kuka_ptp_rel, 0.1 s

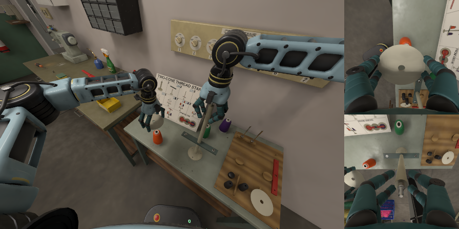R joints 123 34 -107 104 -63 86 6, 430 -101 363, -1 0 -100, -51 -86 0, 27, tips 18 -22 131, 19 21 131, -19 21 131, -19 -21 131. L joints 96 36 -98 96 -86 85 29, 487 128 236, 0 0 -100, 86 -50 0, 86, tips 19 51 132, 19 -51 132, -19 -52 132, -19 51 132. Torso joints 703. Base. Camera 134 6 674, 68 5 -74, 8 -100 0

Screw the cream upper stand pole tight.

R: PTP_REL {A1 -0.77, A2 0.90, A3 0.87, A4 0.43, A5 -0.71, A6 0.70, A7 -11.89}
R: GRIP(26.7)
L: GRIP(70.7)
